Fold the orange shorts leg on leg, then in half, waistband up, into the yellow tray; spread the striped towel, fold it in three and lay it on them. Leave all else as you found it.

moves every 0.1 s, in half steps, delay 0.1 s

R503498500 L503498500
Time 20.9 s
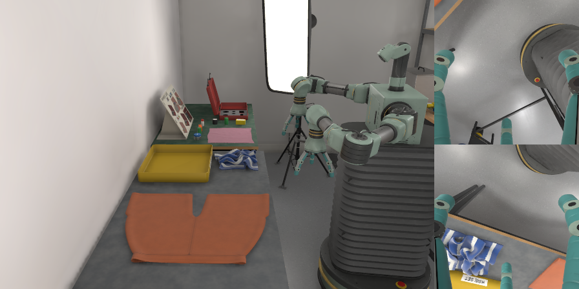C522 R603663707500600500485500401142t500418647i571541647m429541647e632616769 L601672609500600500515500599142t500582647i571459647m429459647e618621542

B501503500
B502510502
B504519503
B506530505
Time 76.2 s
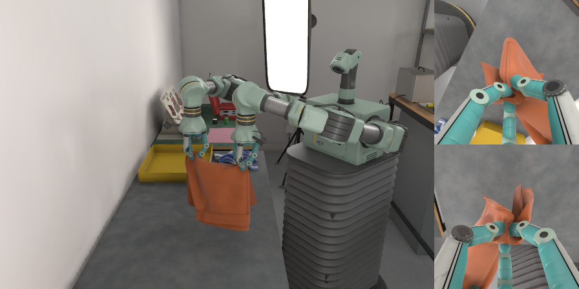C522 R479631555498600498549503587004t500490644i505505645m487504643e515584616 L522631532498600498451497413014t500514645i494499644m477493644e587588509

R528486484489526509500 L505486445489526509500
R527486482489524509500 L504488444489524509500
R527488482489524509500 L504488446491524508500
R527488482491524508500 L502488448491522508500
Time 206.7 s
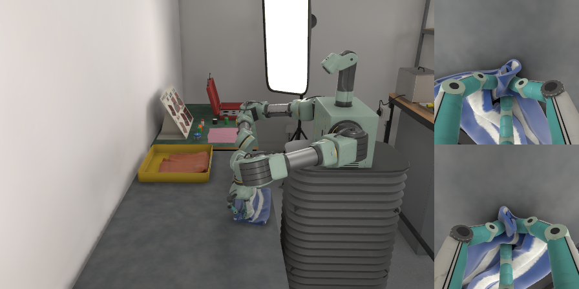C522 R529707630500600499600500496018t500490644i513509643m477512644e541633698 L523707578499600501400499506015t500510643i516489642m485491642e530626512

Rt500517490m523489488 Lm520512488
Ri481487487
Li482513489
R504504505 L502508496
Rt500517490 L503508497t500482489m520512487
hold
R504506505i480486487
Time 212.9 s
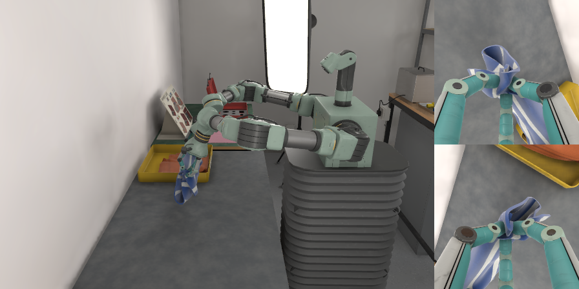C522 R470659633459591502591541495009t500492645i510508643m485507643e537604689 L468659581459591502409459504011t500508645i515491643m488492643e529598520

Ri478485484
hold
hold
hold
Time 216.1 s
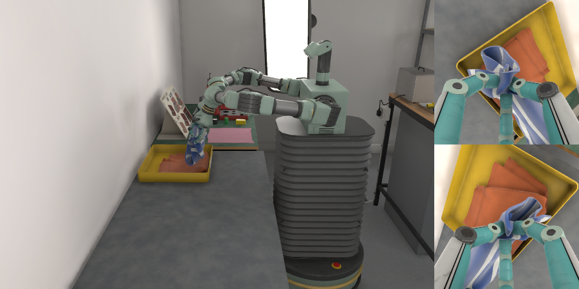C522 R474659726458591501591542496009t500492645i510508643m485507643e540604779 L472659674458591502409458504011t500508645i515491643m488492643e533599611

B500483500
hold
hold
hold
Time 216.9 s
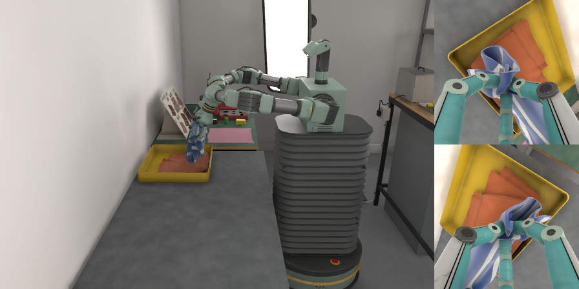C522 R474659731458591502591542496009t500492645i510508643m485507643e541604787 L472659679458591502409458504011t500508645i515491643m488492643e534599618

hold
R504498499 L504498499500500500500
R508506501500500497500 L507506499
R513514502 L513514500500500497500
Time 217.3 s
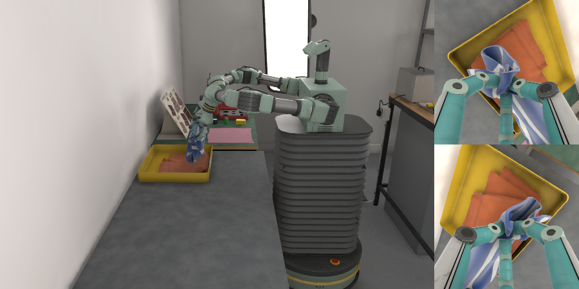C522 R474659731458591502591542496009t500492645i510508643m485507643e541604787 L472659680458591502409458504011t500508645i515491643m488492643e534599619

R517524504500500494500 L516522500500500494500m521513486
R517528504500500494500 L516526500499500493500
R514530504501500492500 L513528500499500493500
R512532505499500490500 L511532501498500491500
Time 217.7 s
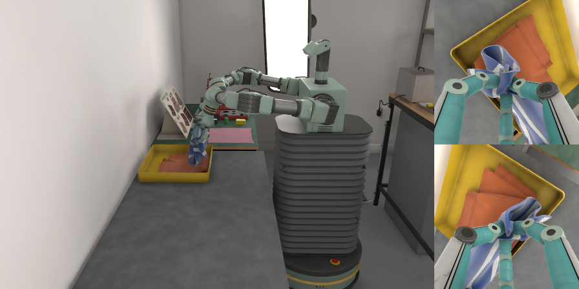C522 R477663731461592502592539496009t500492645i510508643m485507643e541605788 L474663680461592502408461504011t500508645i515491643m488492643e534600618

R510532505499502490500 L508532501499500490500
R507534505499502490500 L507534499499500490500
R504534505501500492500 L504534499501500492500
R500536503501500492500 L500534497499500493500
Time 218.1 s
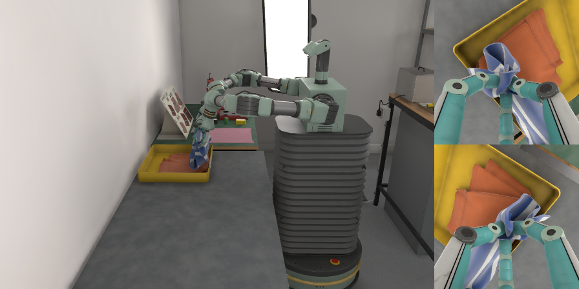C522 R478668732466594501594534495009t500492645i510508643m485507643e540608788 L476668680466594502406466504011t500508645i515491643m488492643e533603619

R491534502 L492534499
R481532503 L480532499
R471532504 L470532499
R461532504 L463532500
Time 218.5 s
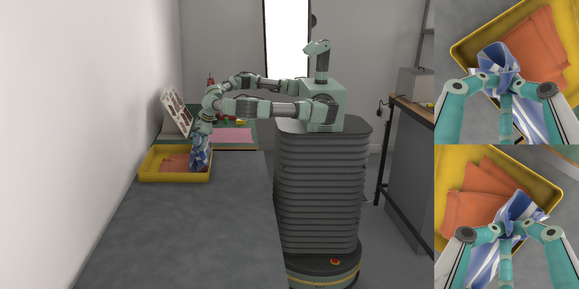C522 R476674732469595501595531495009t500492645i510508643m485507643e539612786 L474674680469595502405469504011t500508645i515491643m488492643e532607621

R459530504 L459530501
R459530504500500503500 L459532501
R459530504501500504500 L457530500500500503500
R459530504501500507500 L459530498500500506500
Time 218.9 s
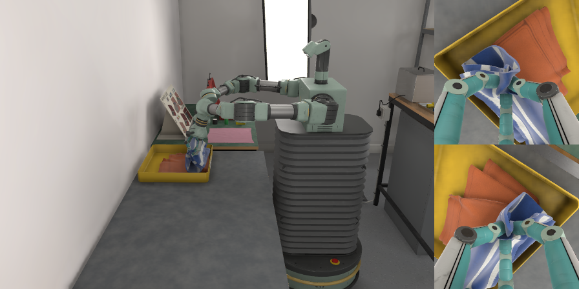C522 R469679732469595501595531495009t500492645i510508643m485507643e537616782 L466680681469595502405469504011t500508645i515491643m488492643e530611626

R460530506 L460528500501500507500
R461528504501500507500 L462528499501500507500
R463528503 L463528500500500506500
R464528504501500507500 L465528499500500506500
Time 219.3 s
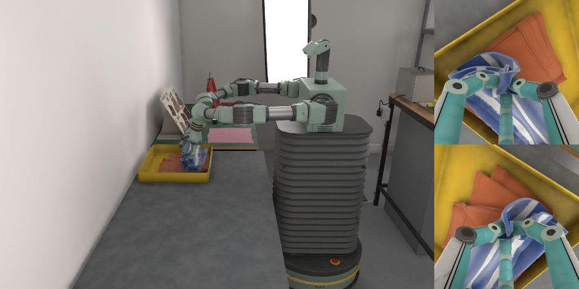C522 R462685732466594501594534496009t500492645i510508643m485507643e536620777 L459685681466594502406466504011t500508645i515491643m488492643e529616630

R466528503 L467530499500500506500
R470530505 L469530501500500506500
R471530504501500504500 L472530498
R474530504 L473530499498500504500
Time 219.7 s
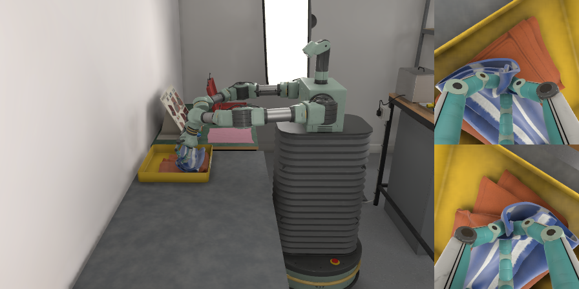C522 R456690733464593501593536496009t500492645i510508643m485507643e535624772 L453690681464593502407464504011t500508645i515491643m488492643e528621635

R477530504501500504500 L477528498498500504500
R480526504 L480528499500500506500
R483526504501500504500 L482524497
R486524502t500521487 L485524497
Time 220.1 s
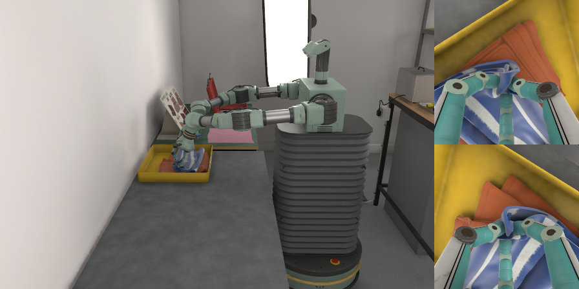C522 R451695733463593501593537496009t500492645i510508643m485507643e534628767 L449695681463593502407462504011t500508646i515491643m488492643e528625640

R487522503501500504500 L487522498500500503500
R490518504 L490520498
R494512502
R500506503 L499506498
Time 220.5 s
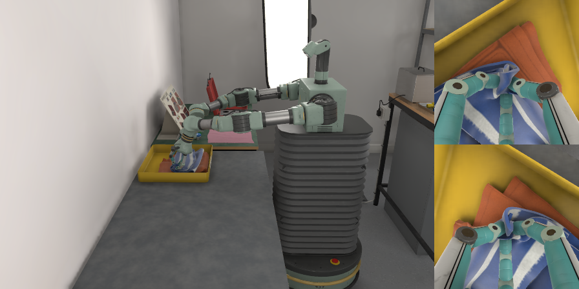C522 R449698733462592502592539496009t500492645i510508643m485507643e534631763 L446699682462592502408462504011t500509646i515491643m488492643e529629644

L502500496
hold
hold
R503498503t500517489i481487487m519491489 L502498496t500483489i482511489m518511488
R501496504t500499497i496495497m505499497 Lt500500497i495503498m504503497
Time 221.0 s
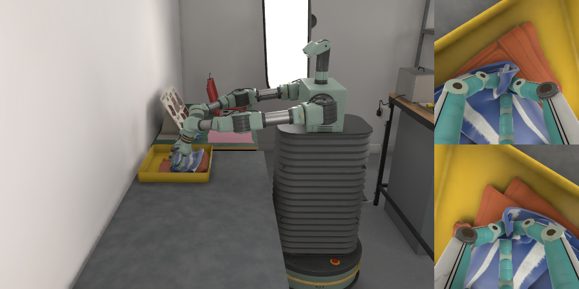C522 R448699733461592502592539496009t500492645i510508643m485507643e534632763 L446699682462592502408461504011t500509646i515491643m488492643e529630645

R498496504t500481500i515506502m489508502 L500496494500500503500t500519501i511494503m486493503
R500494506500502503500t500476501i521511503m484512503 L500494494t500524501i516490503m481489503
R498494504t500473501i523512503m483512503 L499494496t500526501i517489503m480487503
R498492504t500486501i512507502m490506502 L499492496t500514500i510494501m489493501
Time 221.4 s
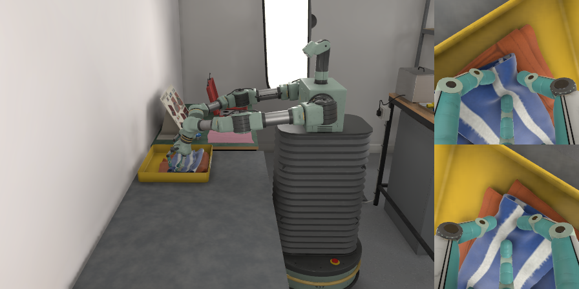C522 R447699734461592502592539495042t500472646i525515646m474515646e534632762 L445699681461592502408461504043t500529647i526485646m474486646e529630645

R498492504501500502500t500495500i504502500m497502500 L499492496498500501500t500504500m496497501
R498492504 L499492496500500503500i501500500
R498492504t500501500 L499492496i499500500m501500500
R500492506500500503500 L499492496500500503500
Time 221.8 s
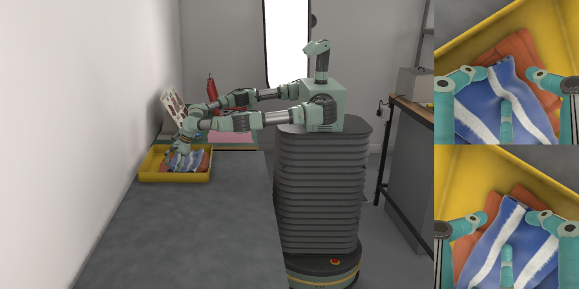C522 R446698735460592502592540495058t500462646i532519646m468518646e534631762 L444698680460592502409460504059t500537647i533481646m467481647e529629646

R500492506 L499492496
R501492504 L500492497
R500492503 L502492496
R501492502
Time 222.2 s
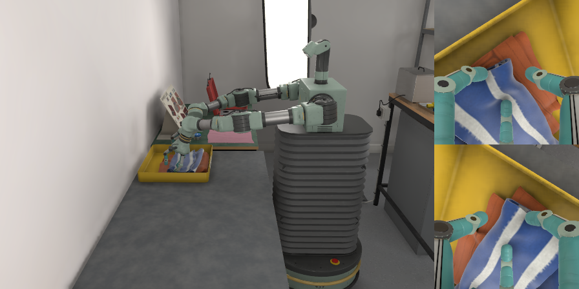C522 R445697735459591502591541495058t500463646i532518646m468518646e534631762 L443697680459591502409459504058t500537647i532481646m468481647e529629646

L503494497
hold
hold
hold
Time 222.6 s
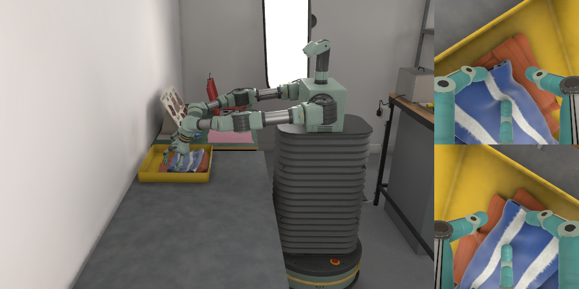C522 R445697736459591502591541495058t500463646i532518646m468518646e534631761 L442697679459591502409459504058t500537647i532481646m468481647e529629646

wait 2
R507496502 L509496498
R508496501
L509494498
hold
